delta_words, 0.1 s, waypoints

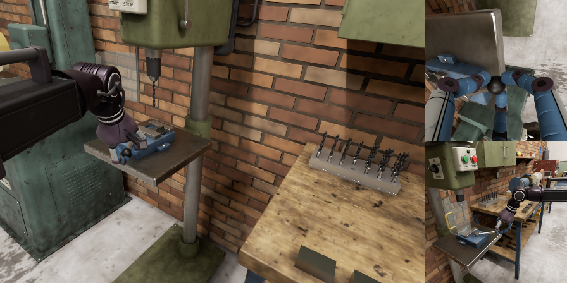R -199 351 579, 4 89 45, -91 22 -36, 22, tips 0 -17 146, 15 8 145, -14 18 145. Camera 436, 4 45 89, 100 -10 0

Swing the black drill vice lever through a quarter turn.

R right 18 away 6 ccw 2 close 15t501514493i484503493m511473490
